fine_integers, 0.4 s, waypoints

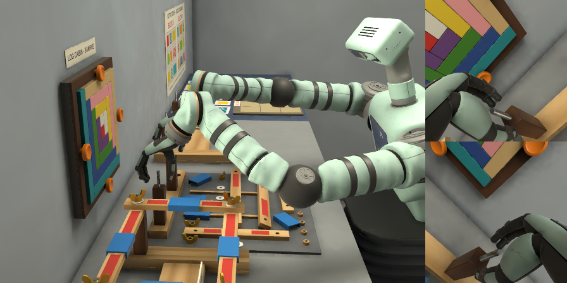R 723 27 155, 0 0 -100, 100 -1 0, 42, tips 13 12 104, 17 67 105, 3 66 106. L 721 225 154, 0 0 -100, -100 -1 0, 41, tips 12 -13 105, 18 -67 105, 3 -66 105. Base. Camera 505 1289 625, 7 -94 -33, -100 -8 0
72282,2718,15542,22378,22048,-31,4160,1259,1225,10427,1747,6671,10523,316,6619,10551,72128,22499,15379,22306,-22079,-28,4127,1215,-1260,10454,1767,-6655,10527,300,-6639,10484,0,0,0

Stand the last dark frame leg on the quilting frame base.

72178,2889,10236,22467,21947,-27,4198,1228,1230,10424,1744,6692,10524,318,6631,10550,72105,22682,10239,22295,-22069,100,4163,1232,-1259,10453,1763,-6677,10528,295,-6650,10482,-13,8,2
